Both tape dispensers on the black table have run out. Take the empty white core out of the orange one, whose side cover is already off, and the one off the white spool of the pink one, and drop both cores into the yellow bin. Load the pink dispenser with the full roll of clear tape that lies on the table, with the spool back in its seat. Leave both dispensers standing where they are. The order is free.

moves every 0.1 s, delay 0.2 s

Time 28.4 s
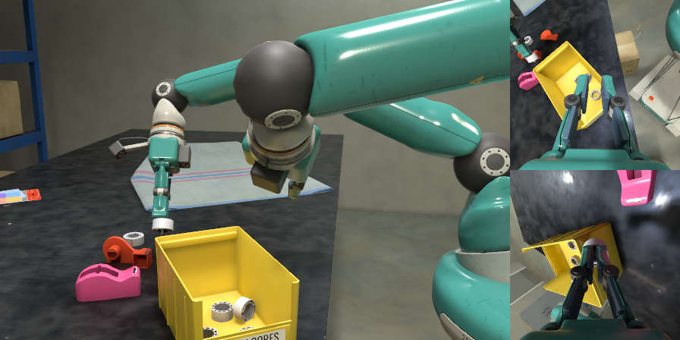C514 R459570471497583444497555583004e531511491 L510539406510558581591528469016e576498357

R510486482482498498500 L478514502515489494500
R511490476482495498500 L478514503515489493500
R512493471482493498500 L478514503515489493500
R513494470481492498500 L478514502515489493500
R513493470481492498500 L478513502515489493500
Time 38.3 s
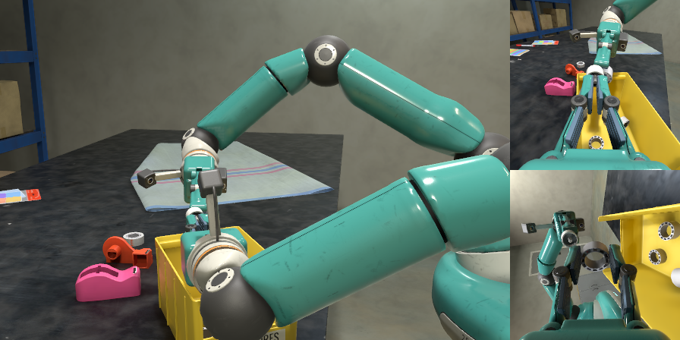C514 R479562438504534406494594533036e536504492 L481557416475500597597500525004e562528358

R509513500516508504500
R509517499516508504500
R510520497516508504500
R509520496514507504500
R508518496512506503500
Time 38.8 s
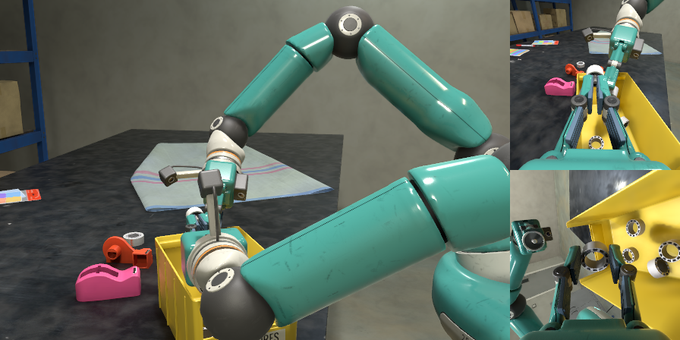C514 R484571438488559420495580560036e545491491 L481557416475500597597500525004e562528358

R506514498508504502500
R504509499505502501516
R502503500502501501500
R501500500
hold
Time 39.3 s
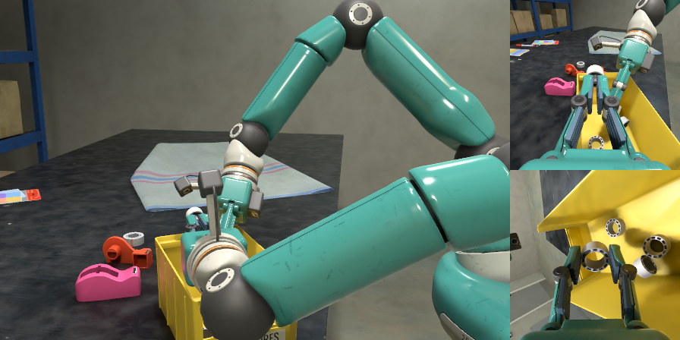C514 R487579436479570432497569572038e548487489 L481557416475500597597500525004e562528358

R501499500
hold
hold
hold
hold
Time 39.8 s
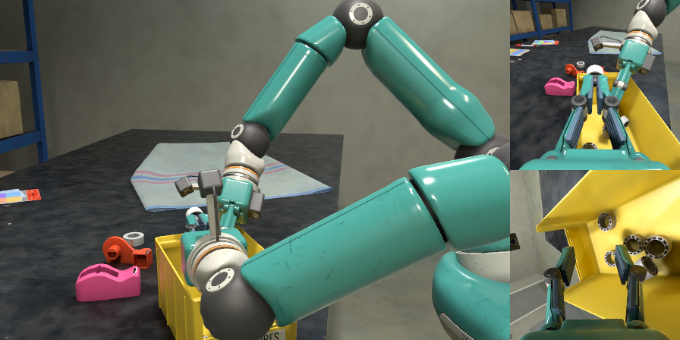C514 R487579436479570432497569572052e548487488 L481557416475500597597500525004e562528358

hold
R500493501501501500500
R499486503503502500500
R497475507505502501500
R495467512507503502500
R491465518508505503500
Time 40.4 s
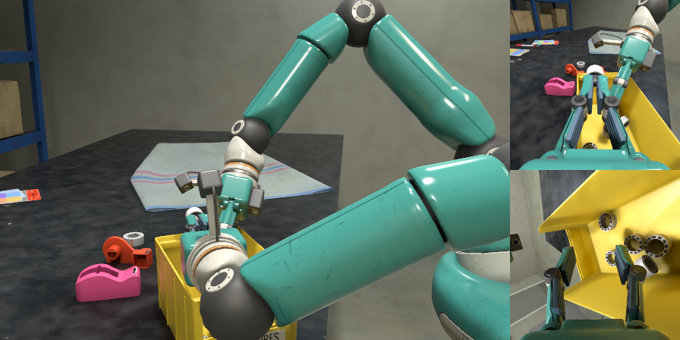C514 R487578436478571433498569573052e550485488 L481557416475500597597500525004e562528358

R488470524509505503512
R484483532510505503500
R480496539511506502500
R478508544511506502500
R477513547510505503500
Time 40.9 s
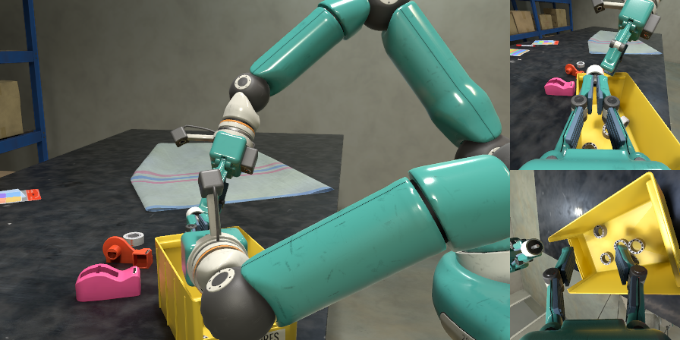C514 R481563447470579447501556583056e559479489 L481557416475500597597500525004e562528358

R477516548510505503500
R476516548511506503500
R476515548511506503500
R477515548511506503500
R477515548511506503500
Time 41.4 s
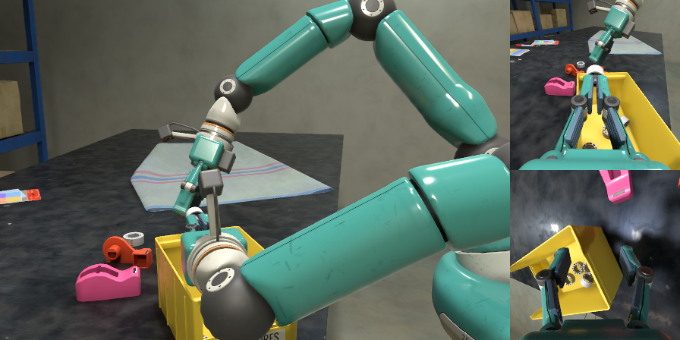C514 R469570472462586466508540592064e554484492 L481557416475500597597500525004e562528358

R477515548510506503500
R477515548510506503500
R476515548511505503500
R476515548511505503500
R476515548511506503500
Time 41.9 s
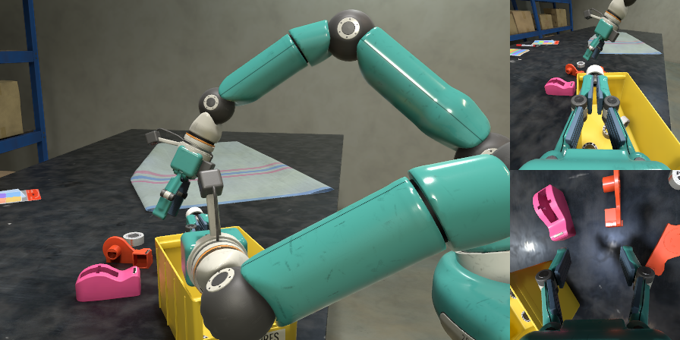C514 R456578497455588487516523596064e546493497 L481557416475500597597500525004e562528358

R477516547510506503500
R477516544510505503500
R479516537508504503500
R483515528506503503500
R488512517504502502500
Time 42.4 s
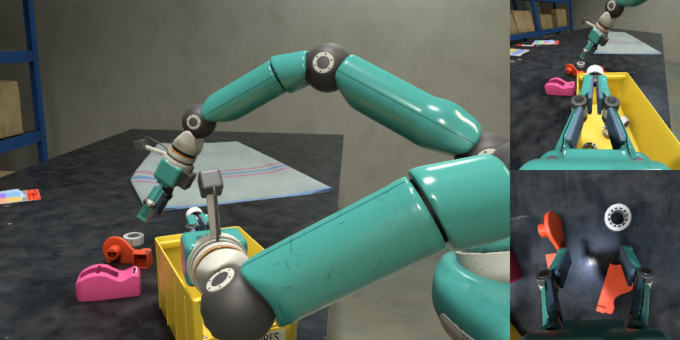C514 R444587522451587507524506597064e536509501 L481557416475500597597500525004e562528358

R493508508
R497503502501501500500
hold
hold
R500498500
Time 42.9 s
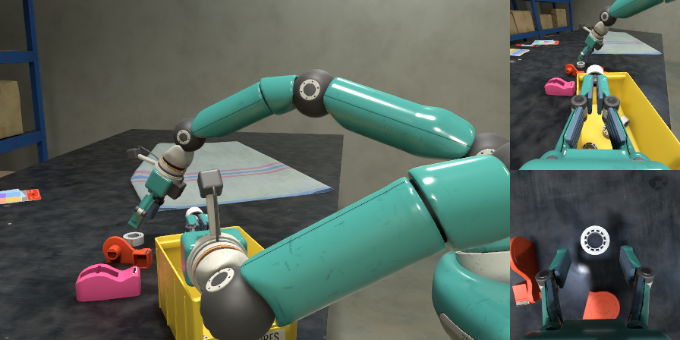C514 R438593531450585514528500596064e532520502 L481557416475500597597500525004e562528358

hold
hold
R499502501
R497506501
R493511503500500501500
R490516503
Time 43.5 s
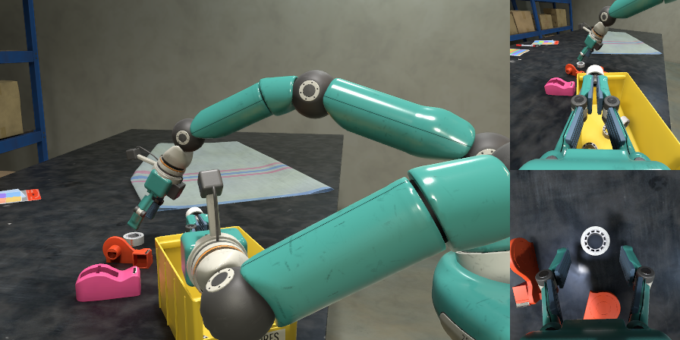C514 R437593531450585515528500596064e532520502 L481557416475500597597500525004e562528358

R490517504
R491515503
R493510502
R496506501
R498502501
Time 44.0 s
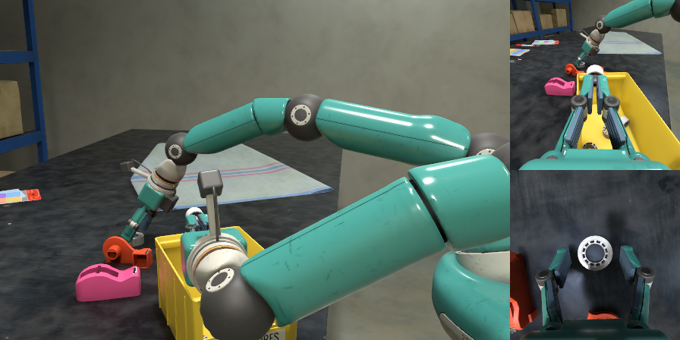C514 R433601532449585515528500596064e528533501 L481557416475500597597500525004e562528358

hold
hold
R501498501500500500473
hold
hold
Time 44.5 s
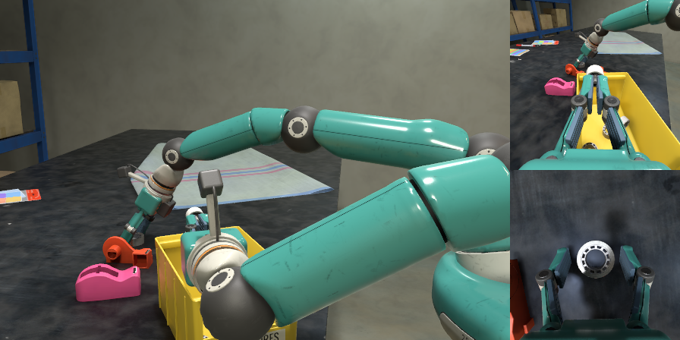C514 R431604533449585515528500596064e527537500 L481557416475500597597500525004e562528358

hold
hold
hold
hold
hold
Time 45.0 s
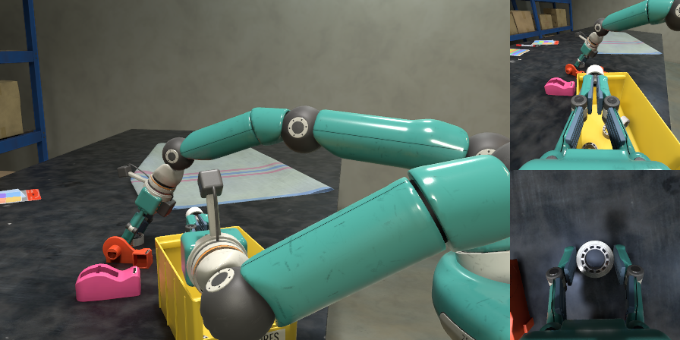C514 R431603533449585515528500596048e527537500 L481557416475500597597500525004e562528358

R501495500499499500500
R501490499498499500500
R502481497496499500500
R503475493494499500500
R507471485490498501500
R512472476487496500500
R516473468484495500500
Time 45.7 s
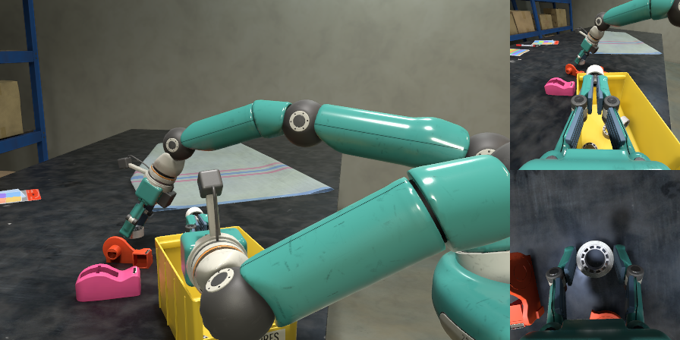C514 R432597531449585509526505596048e528533501 L481557416475500597597500525004e562528358

R518476462482495500500
R519477460481495500500
R520477459481495500500
R520477458481495500500
R520477458481495500500
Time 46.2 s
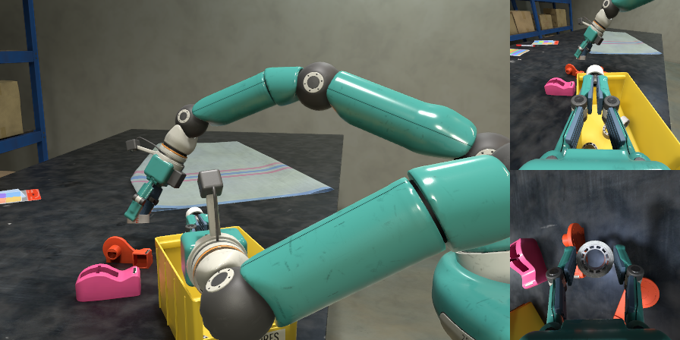C514 R439584515449584482519532593048e535514503 L481557416475500597597500525004e562528358

R520477458481494500500
R520478458481494501500
R521479458481495501500
R521481457481495500500
R521483457481494500500
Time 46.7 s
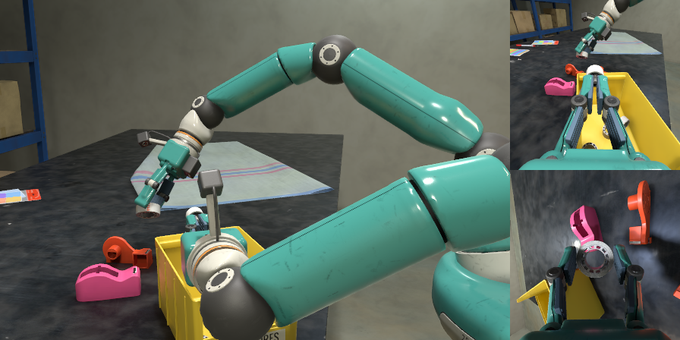C514 R450573493451572451511561578048e542502502 L481557416475500597597500525004e562528358

R521485457481494500500
R521486457481495500500
R521486456481495500500
R522486456481495500500
R522486457481495500500
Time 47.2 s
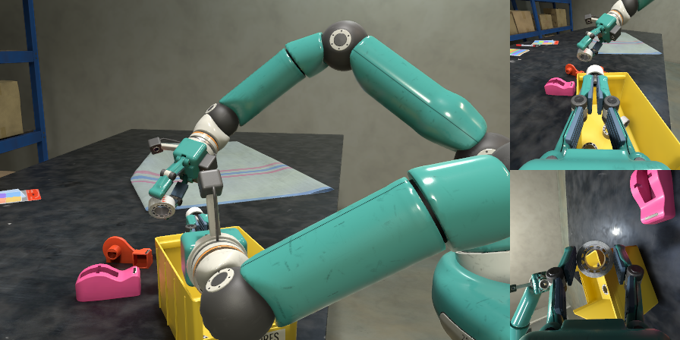C514 R460565470456550426505584554048e545496501 L481557416475500597597500525004e562528358

R521486458481495501500
R520487458481495501500
R519490460483495500500
R516492463485495500500
R512494469487496500500
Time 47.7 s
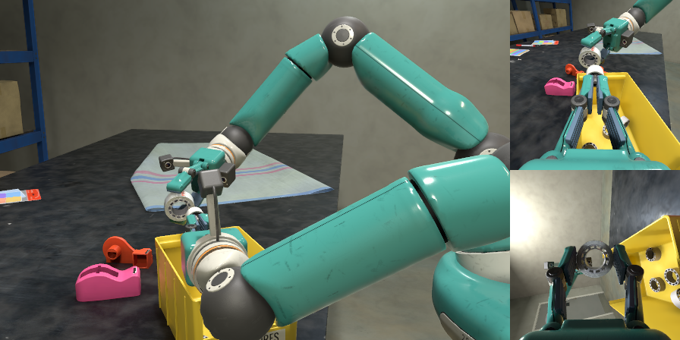C514 R471558447463521410501597523048e545495498 L481557416475500597597500525004e562528358

R509497476489497500500
R506499484493498500500
R503499490496499501500
hold
hold
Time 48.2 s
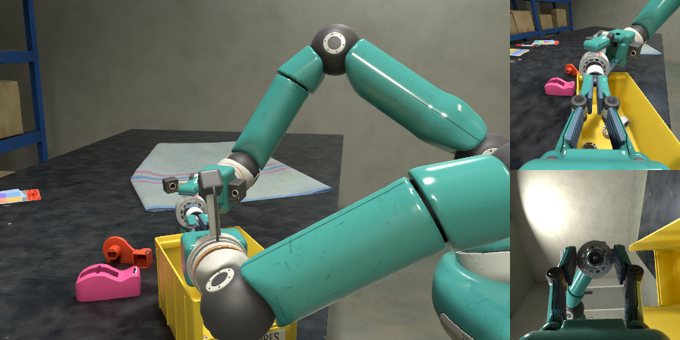C514 R477556431469501405500600501048e539499494 L481557416475500597597500525004e562528358

hold
R501498500
hold
R502498500
R502498500
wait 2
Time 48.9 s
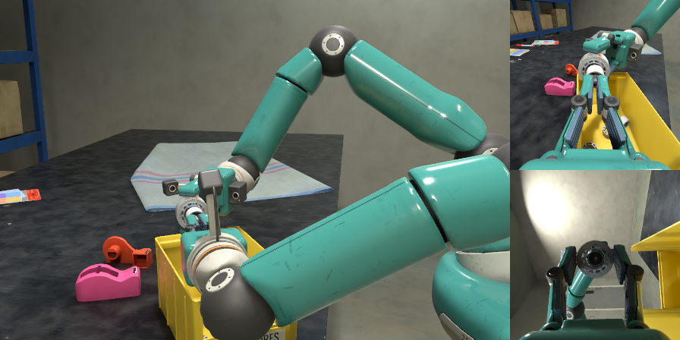C514 R477556430469500405500600500048e539499493 L481557416475500597597500525004e562528358

hold
R501499499
R501498498500499500500
R502498498
R501499499
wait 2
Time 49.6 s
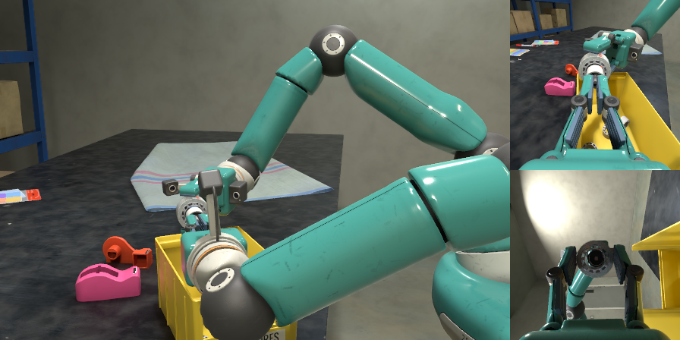C514 R478556429470500405500600500048e539499493 L481557416475500597597500525004e562528358

R502499500
R502499499
R501498498
hold
hold
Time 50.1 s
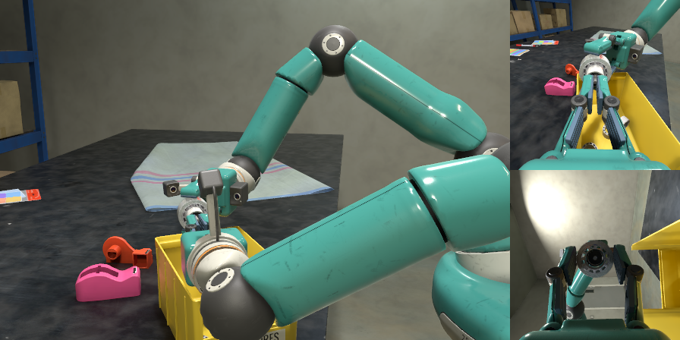C514 R478556429470500405500600500048e539499493 L481557416475500597597500525004e562528358

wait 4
R501499501
hold
hold
hold
R501499498
R501499496
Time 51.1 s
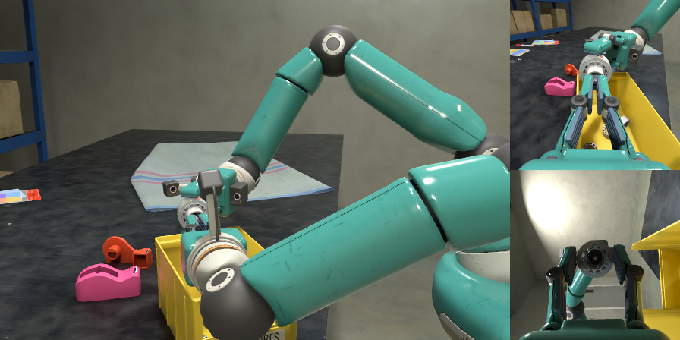C514 R478556429470500405500600500048e539499493 L481557416475500597597500525004e562528358

R502498494
R503498493
R503498494
R502498495
hold
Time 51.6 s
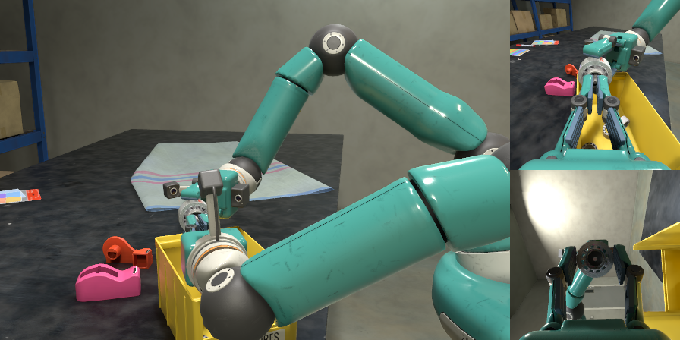C514 R479556426470500405500600500048e539499491 L481557416475500597597500525004e562528358

hold
hold
R501499501500500500513
hold
hold
hold
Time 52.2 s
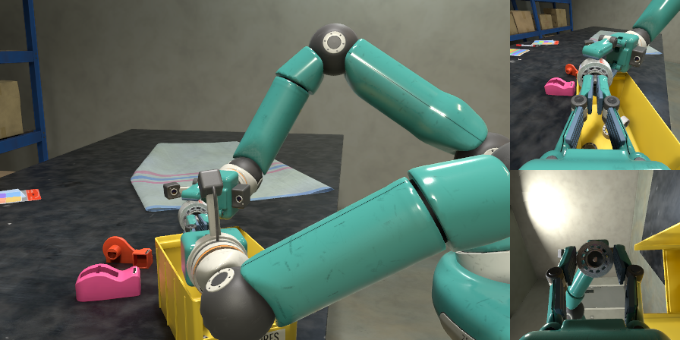C514 R479556425470500405500600500048e539498491 L481557416475500597597500525004e562528358

R501498500501500500504
R500498501503500500500
R500497502505499501500
R500496504510498501500
R500495506514498501500
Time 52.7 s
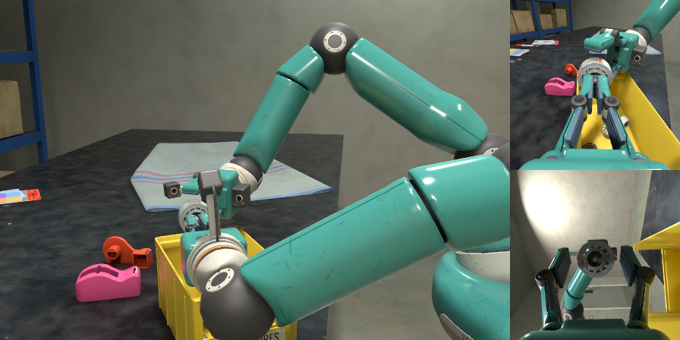C514 R479556425470502405500600502065e539498491 L481557416475500597597500525004e562528358

R499494506517498502500
R500493504518497502500
R500492501519497501500
R500492500519497501500
R501492500519497502500
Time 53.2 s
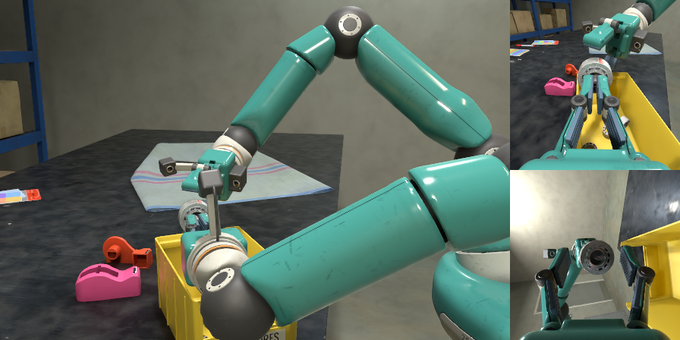C514 R478555427473522406497597524065e546490490 L481557416475500597597500525004e562528358

R500492501519497502500
R500492500519497502500
R500492500518497502500
R501493499518498502500
R501493498519498502469
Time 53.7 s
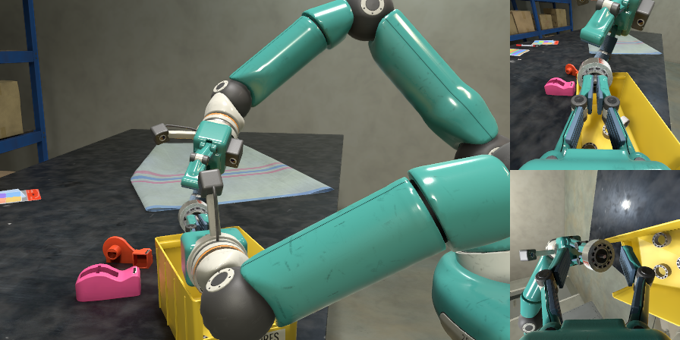C514 R478551428477555420492581558065e553482486 L481557416475500597597500525004e562528358

R502494497519497501500
R502495496519497501500
R501495496519497502500
R501495496518497502500
R502495496518497501500
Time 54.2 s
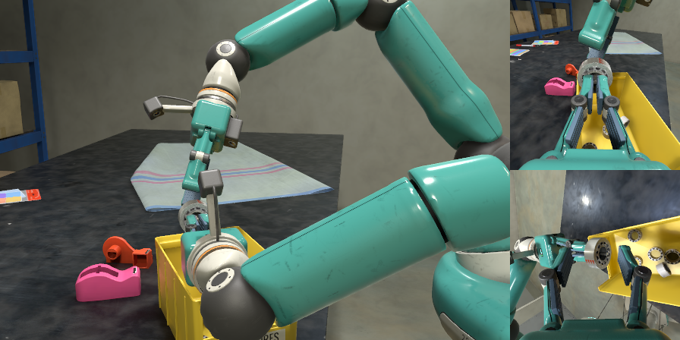C514 R478548426479578441486557581054e556479481 L481557416475500597597500525004e562528358

R503496496519497501500
R503497496519497502500
R504498496519498502500
R505498497518498502500
R504498497516497502500
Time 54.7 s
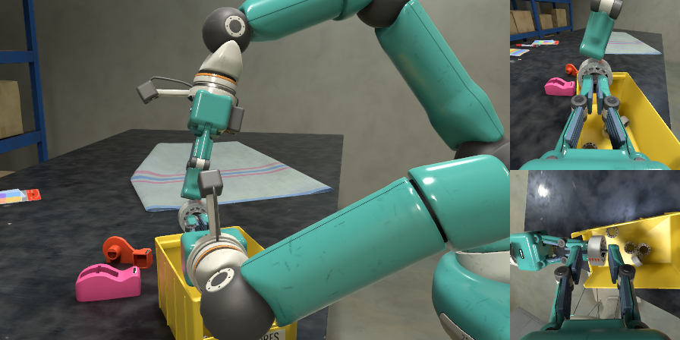C514 R479546424479593469480526594034e555478473 L481557416475500597597500525004e562528358

R503498498512498502500
R502499499508499501500
hold
R501499500501500500500
hold
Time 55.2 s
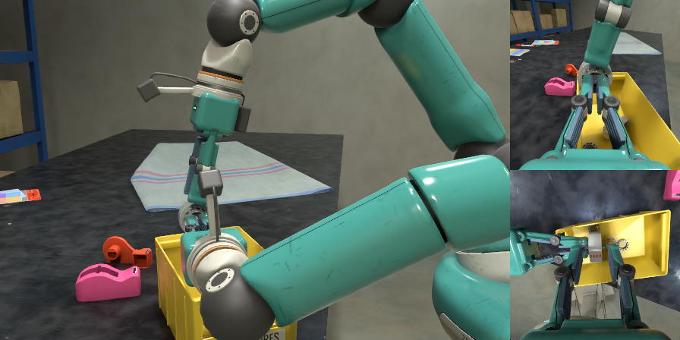C514 R480546422476597493476501597034e554478465 L481557416475500597597500525004e562528358

hold
R501500500
R500502500500499500500
R500503500
R500503500
hold
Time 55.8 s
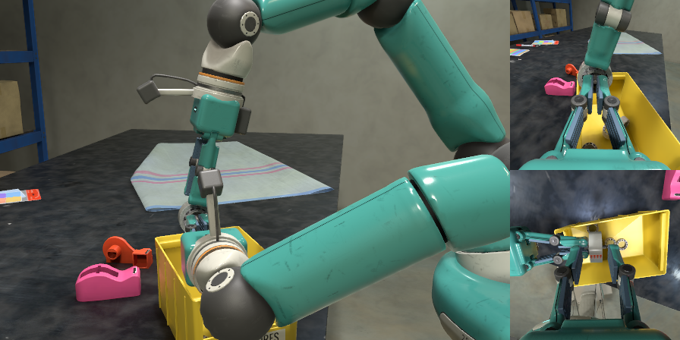C514 R480546422476597494476500597034e553478465 L481557416475500597597500525004e562528358

hold
R501499500500499500476
hold
R500499501500500500500
hold
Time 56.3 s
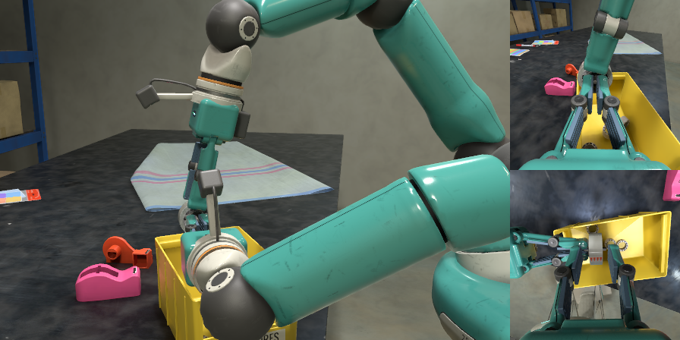C514 R480548422477597494475500597034e553479465 L481557416475500597597500525004e562528358

hold
R501498500
hold
hold
L501499500500500500512
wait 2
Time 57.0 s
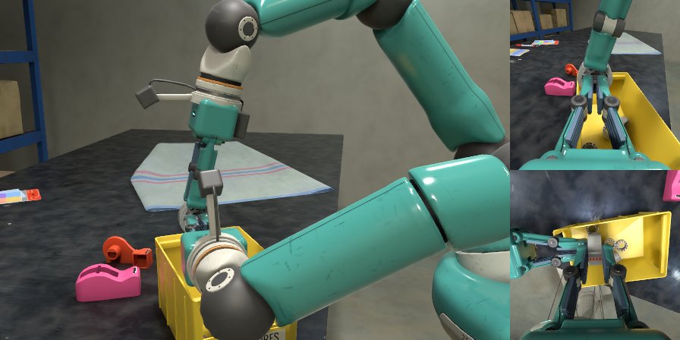C514 R480548422477597494475500597018e553479465 L481557416475500597597500525004e562528358

L501498501
hold
hold
R501499501 L501498498
R500499503 L502498494
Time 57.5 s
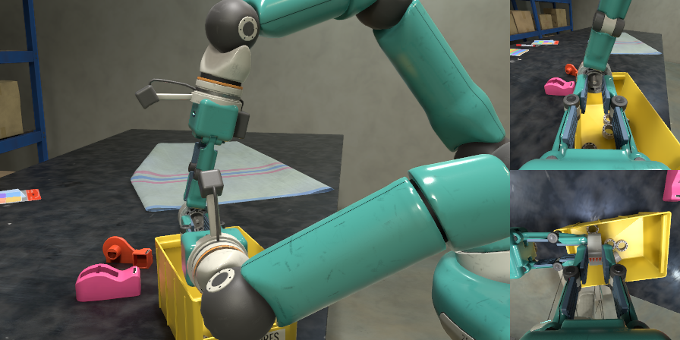C514 R480548422477597494475500597018e553479465 L481557416475500597597500525018e562528358

R498499508 L504499488
R494500513 L506499481
R487502520500501501500 L507499476
R479505526 L507499475
R472507530500501502500 L506498479
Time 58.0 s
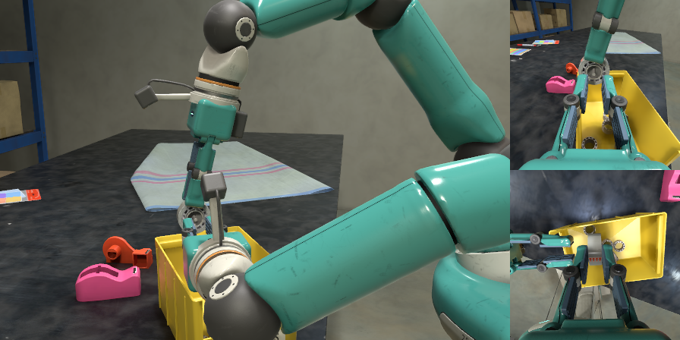C514 R479548425477597494475500597018e553479466 L483557411475500597597500525018e563527355

R466510533500502502500 L504499486
R464512534499502502500 L503499493
R463514534499502503500
R464517534500502503500 L501498500
R465520533500502503500
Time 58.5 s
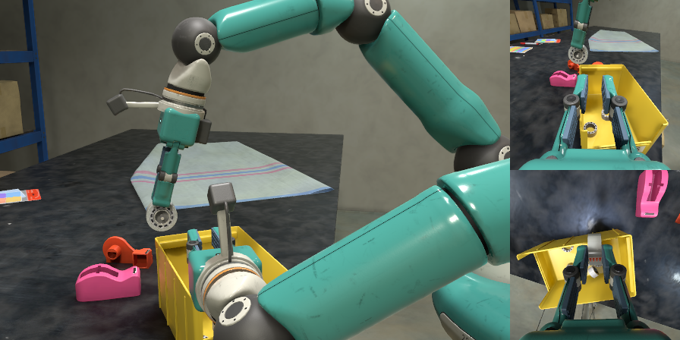C514 R465552439475597494477500597018e545486470 L485557402475500597597500525018e565526349

R466523531500502503500
R467526530500502503500
R468527529500502503500
R470527527
R474526522500502502500
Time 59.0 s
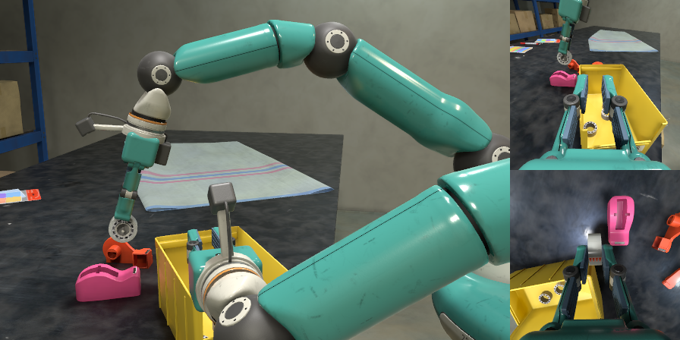C514 R444565458470595494481500598018e532501473 L485557402475500597597500525018e565526349

R479523516
R486517509
R493510504500500501500
R498504501
R500500500
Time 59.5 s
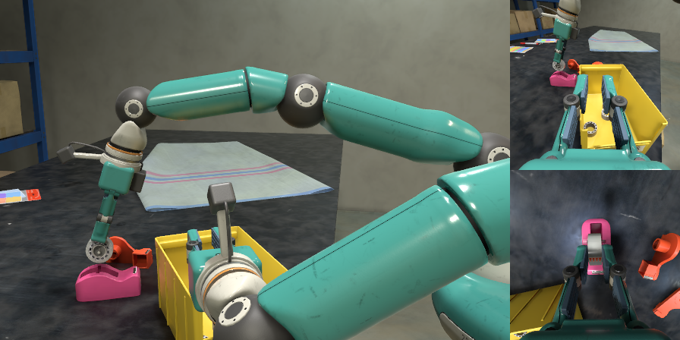C514 R432579468468595495483500599018e522521473 L485557402475500597597500525018e565526349

hold
hold
R500500500
R500503500
R500508500
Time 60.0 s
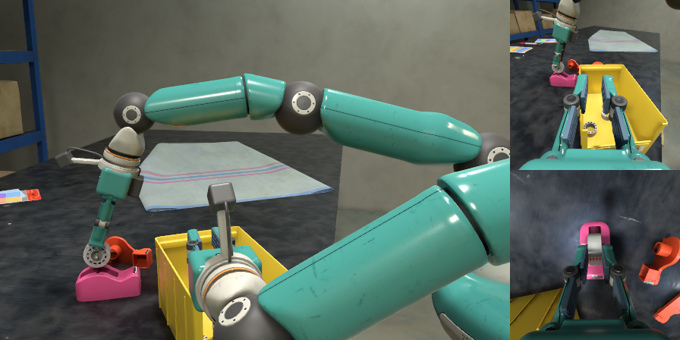C514 R431580468467594495483500599018e522523473 L485557402475500597597500525018e565526349

R500511500
R500512500
R500512500
R501511500
R501509500
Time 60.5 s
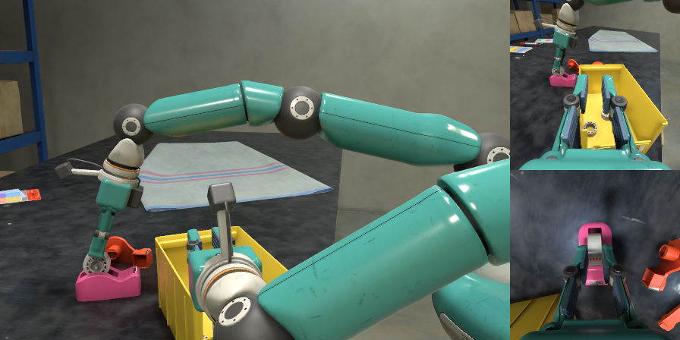C514 R430586468467594495483500599018e521525473 L485557402475500597597500525018e565526349

R500507501
R500506501
R501504500
R501502500
hold
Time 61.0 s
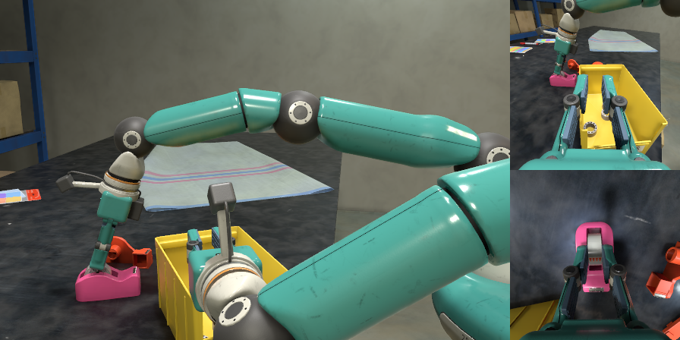C514 R430591468468594495483500599018e521527473 L485557402475500597597500525018e565526349

hold
hold
R500499500500500501514
hold
hold
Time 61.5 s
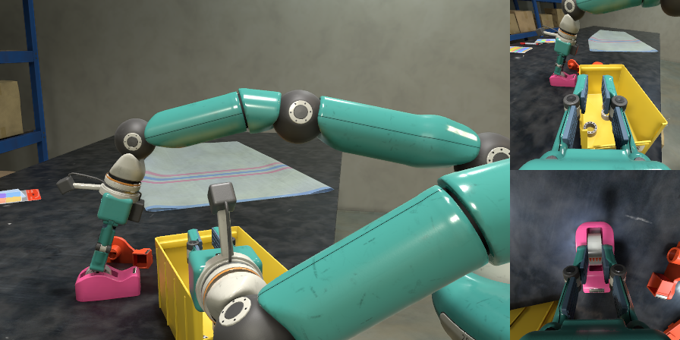C514 R430591468467594495483500599018e521527473 L485557402475500597597500525018e565526349

hold
hold
hold
R502496501
R502491501
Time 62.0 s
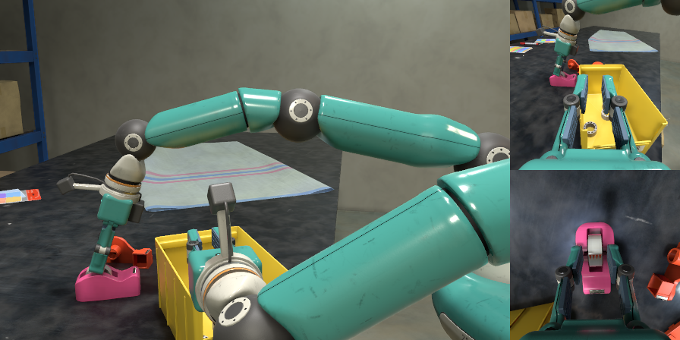C514 R430592468467594495483500599032e521526473 L485557402475500597597500525018e565526349

R503482501
R505472500
R506465501
R507464501
R506470502
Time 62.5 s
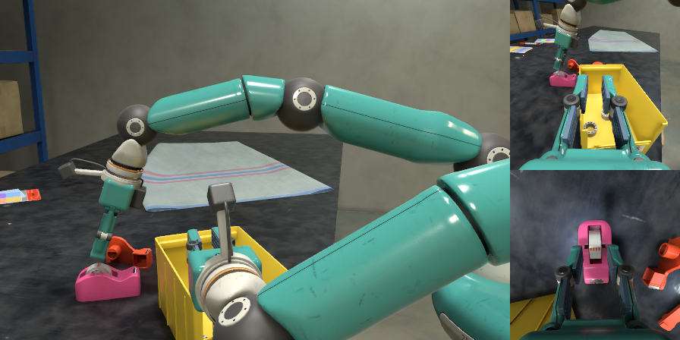C514 R432583468466594495483500599032e522522474 L485557402475500597597500525018e565526349

R505479501
R503487500
hold
hold
R500499501
